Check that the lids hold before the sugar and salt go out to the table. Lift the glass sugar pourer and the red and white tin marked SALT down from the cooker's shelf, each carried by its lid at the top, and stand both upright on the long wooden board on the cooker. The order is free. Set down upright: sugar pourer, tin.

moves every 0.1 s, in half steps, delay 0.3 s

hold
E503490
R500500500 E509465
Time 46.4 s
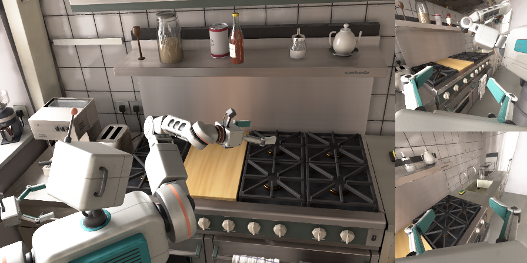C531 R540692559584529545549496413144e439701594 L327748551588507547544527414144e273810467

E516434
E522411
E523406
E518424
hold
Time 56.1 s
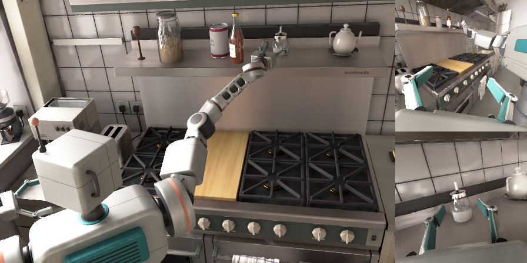C531 R576663704552490585585500448091e484705599 L327741551588507547544527414144e258788454

R508502516e586488452
Re567492460
hold
hold
R498500501
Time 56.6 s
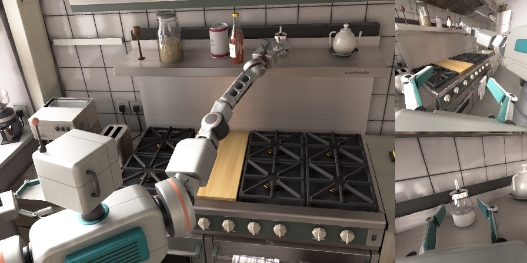C531 R579664710552490585585500448091e500702591 L327741551588507547544527414144e258788454

hold
hold
R501502502500500500492
R499502503500500500471
hold
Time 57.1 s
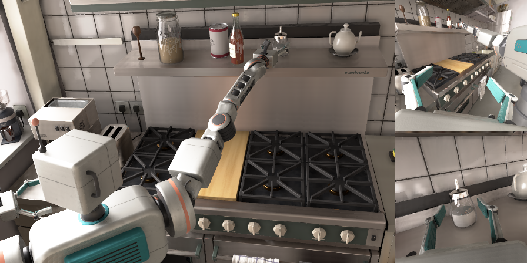C531 R579664711552490585585500448091e504702588 L327741551588507547544527414144e258788454

hold
hold
hold
hold
R501500502502500499495
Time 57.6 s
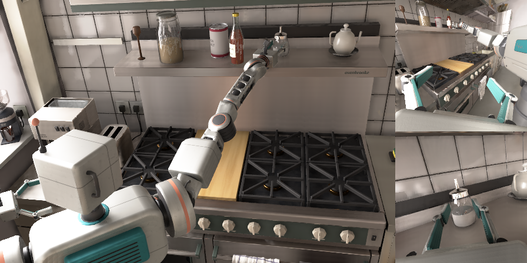C531 R579665711552490585585500448062e505702588 L327741551588507547544527414144e258788454

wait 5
R501500502502500499496
hold
hold
hold
hold
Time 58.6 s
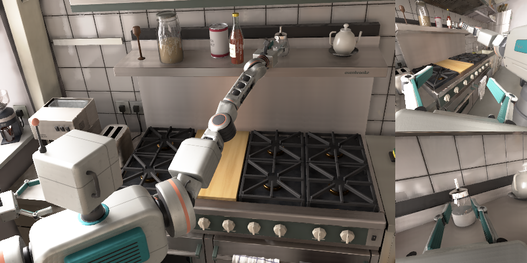C531 R579665711552490585586500448057e505702588 L327741551588507547544527414144e258788454

hold
hold
R501500502500500500496
hold
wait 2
R498500501502500499497
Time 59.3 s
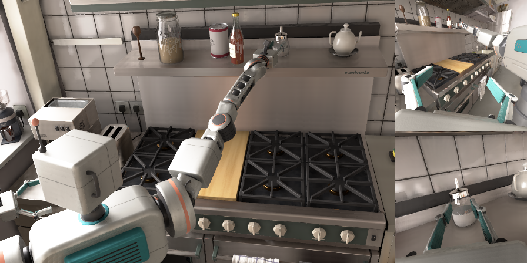C531 R579665711552491585586500448051e505702588 L327741551588507547544527414144e258788454

hold
hold
hold
R501500502
hold
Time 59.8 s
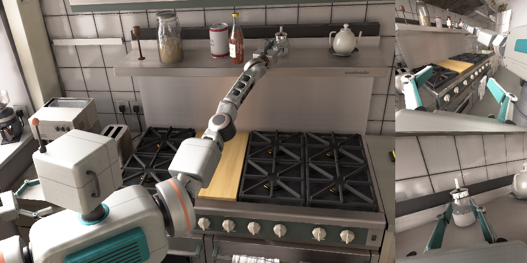C531 R579665711552490585586500448051e505702588 L327741551588507547544527414144e258788454

hold
R501500502501500497490
R501500502501500497490
R501500502502500499490
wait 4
R500492496e468502521
R498496492e437502535
R492498489
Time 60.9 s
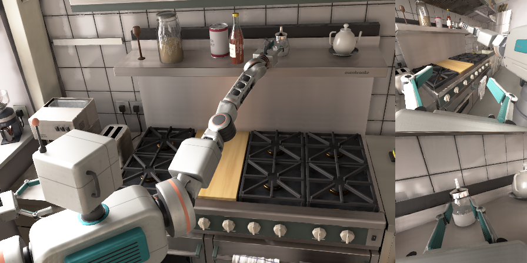C531 R579665711551491585586500448050e505702588 L327741551588507547544527414144e258788454

R486500482
R482502474 L499500498
R477502465
R471502454
R465498446499502498500e403506526
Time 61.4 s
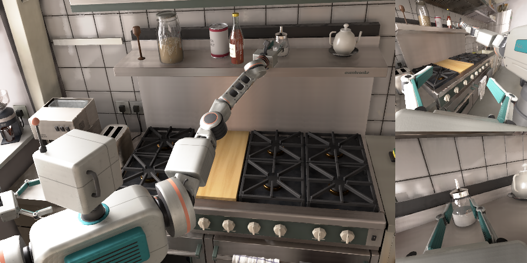C531 R579664709551490585586501449050e494702594 L327741551588507547544527414144e258788454

R465498442
R465498442
R469498446
R471498454
R480498467
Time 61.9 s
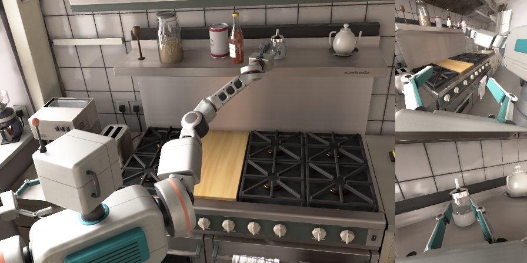C531 R573665700551490585586500448050e475704600 L327741551588507547544527414144e258788454

R487500480
R493500488
R497500495500500500540
R499498498500500500540
R500498500500500500540
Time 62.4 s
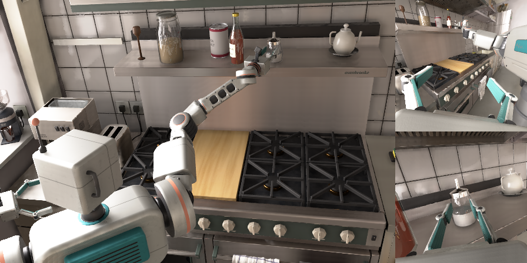C531 R567665692552490585585500448050e464706602 L327741551588507547544527414144e258788454

R500500500500500500530
hold
hold
R500498500
R501492502496500502500
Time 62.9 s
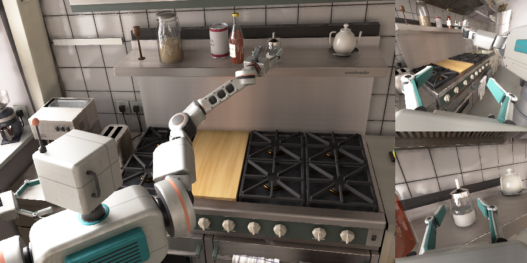C531 R567664691552490585585500448095e464706602 L327741551588507547544527414144e258788454

R502480504493500504500
R503462505489500508500
R505448504485500510500
R504446503487500509500
R504458500488500507500e532448472
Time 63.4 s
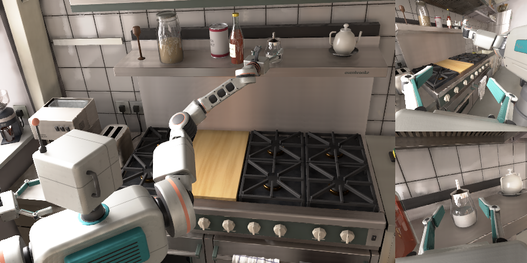C531 R567663691552492585585500448097e465704601 L327741551588507547544527414144e258788454

R503474501
hold
hold
hold
hold
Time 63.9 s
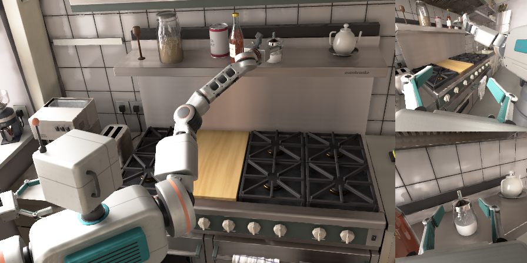C531 R568654692552502585585500448098e471693596 L327741551588507547544527414144e258788454

R505502509
R512504519502500499500
R523506535504500498500
R531508547
R531506545504500498500
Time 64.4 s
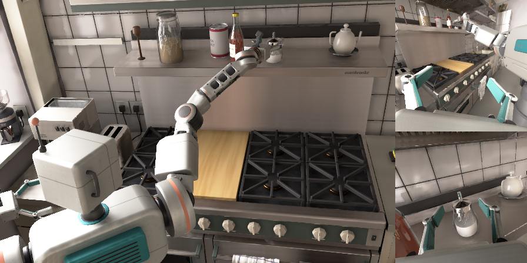C531 R568654693552502585585500448098e472692596 L327741551588507547544527414144e258788454

R522504533
R510502519
R503500510
hold
hold
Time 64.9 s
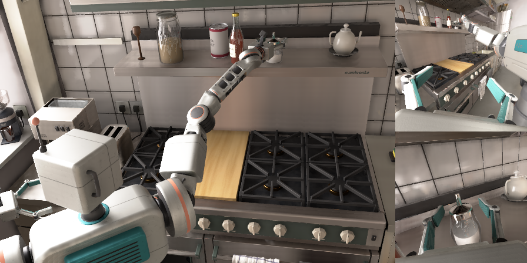C531 R574655701552500585585500448098e484694594 L327741551588507547544527414144e258788454

hold
R502500499500500500460
R500500500500500500460
R500500500500500500460
R500500500500500500460
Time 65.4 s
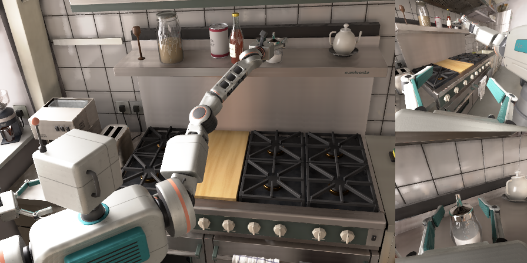C531 R574655701552500585585500448098e486694593 L327741551588507547544527414144e258788454

R500500500500500500460
R500500500500500500490
R500498500500500500490
R498490496500500500490
R497482495
